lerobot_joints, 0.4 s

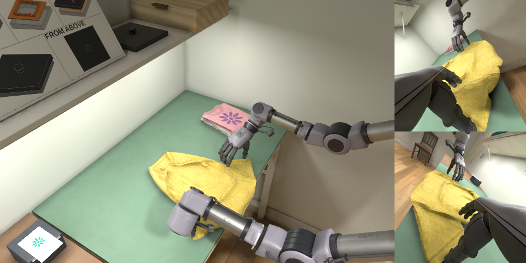R joints 46 3 50 46 -80 -72, 660 -167 26, 7 16 -98, 37 91 17, 90, tips 15 -5 124, 25 99 126, 5 99 125, -15 99 122, -39 97 106. L joints 42 5 57 48 -83 -70, 644 186 26, 6 -16 -99, -38 91 -17, 90, tips 15 5 124, 25 -99 126, 5 -99 125, -15 -99 122, -38 -94 107. Torso joints 494. Base. Camera 290 764 938, 41 -68 -61, -85 -52 1
{"right_j1.pos": 46.3, "right_j2.pos": 3.2, "right_j3.pos": 49.7, "right_j4.pos": 46.4, "right_j5.pos": -79.7, "right_j6.pos": -71.6, "right_grip.pos": 93, "right_thumb_x.pos": 14.8, "right_thumb_y.pos": -5.5, "right_thumb_z.pos": 124.5, "right_index_x.pos": 25.3, "right_index_y.pos": 99.3, "right_index_z.pos": 125.6, "right_middle_x.pos": 5.0, "right_middle_y.pos": 99.2, "right_middle_z.pos": 125.5, "right_ring_x.pos": -15.5, "right_ring_y.pos": 99.1, "right_ring_z.pos": 121.8, "right_little_x.pos": -38.5, "right_little_y.pos": 96.5, "right_little_z.pos": 106.1, "left_j1.pos": 42.3, "left_j2.pos": 5.3, "left_j3.pos": 56.8, "left_j4.pos": 47.9, "left_j5.pos": -82.7, "left_j6.pos": -69.7, "left_grip.pos": 93, "left_thumb_x.pos": 14.9, "left_thumb_y.pos": 5.5, "left_thumb_z.pos": 124.3, "left_index_x.pos": 25.3, "left_index_y.pos": -99.3, "left_index_z.pos": 125.8, "left_middle_x.pos": 5.0, "left_middle_y.pos": -99.2, "left_middle_z.pos": 125.5, "left_ring_x.pos": -15.5, "left_ring_y.pos": -99.2, "left_ring_z.pos": 121.9, "left_little_x.pos": -38.0, "left_little_y.pos": -94.3, "left_little_z.pos": 107.0, "t1.pos": 494.3, "forward.pos": 0.0, "left.pos": 0.0, "turn_left.pos": 0.0}

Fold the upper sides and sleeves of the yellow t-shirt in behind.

{"right_j1.pos": 47.0, "right_j2.pos": 4.1, "right_j3.pos": 48.2, "right_j4.pos": 47.0, "right_j5.pos": -78.8, "right_j6.pos": -71.5, "right_grip.pos": 94, "right_thumb_x.pos": 14.9, "right_thumb_y.pos": -5.5, "right_thumb_z.pos": 124.5, "right_index_x.pos": 25.1, "right_index_y.pos": 99.2, "right_index_z.pos": 125.7, "right_middle_x.pos": 5.0, "right_middle_y.pos": 99.4, "right_middle_z.pos": 125.5, "right_ring_x.pos": -15.3, "right_ring_y.pos": 99.1, "right_ring_z.pos": 121.7, "right_little_x.pos": -38.4, "right_little_y.pos": 96.9, "right_little_z.pos": 106.1, "left_j1.pos": 42.8, "left_j2.pos": 6.2, "left_j3.pos": 55.8, "left_j4.pos": 48.4, "left_j5.pos": -81.8, "left_j6.pos": -69.5, "left_grip.pos": 94, "left_thumb_x.pos": 15.0, "left_thumb_y.pos": 5.5, "left_thumb_z.pos": 124.4, "left_index_x.pos": 25.1, "left_index_y.pos": -99.3, "left_index_z.pos": 125.8, "left_middle_x.pos": 5.0, "left_middle_y.pos": -99.4, "left_middle_z.pos": 125.5, "left_ring_x.pos": -15.3, "left_ring_y.pos": -99.4, "left_ring_z.pos": 121.8, "left_little_x.pos": -38.8, "left_little_y.pos": -97.4, "left_little_z.pos": 105.4, "t1.pos": 494.3, "forward.pos": 0.0, "left.pos": 0.0, "turn_left.pos": 0.0}
